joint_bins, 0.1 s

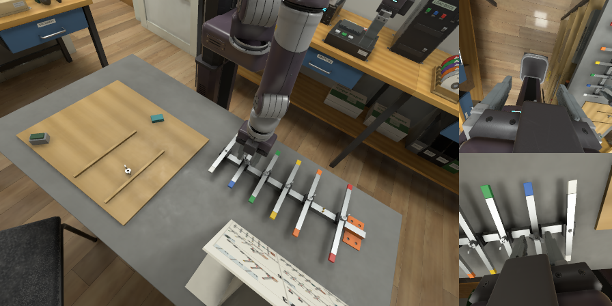R joints 52 20 46 104 2 9 31, 244 -421 60, 1 0 -100, -100 -9 -1, 38. L joints -29 12 -3 116 0 55 29, 350 25 321, 0 0 -100, 0 -100 0, 94. Torso joints 802. Base. Camera 323 -799 593, -20 54 -81, 82 55 16

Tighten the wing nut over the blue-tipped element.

128 128 128 128 125 127 90 104 128 128 128 128 128 128 128 255 128 128 128 128
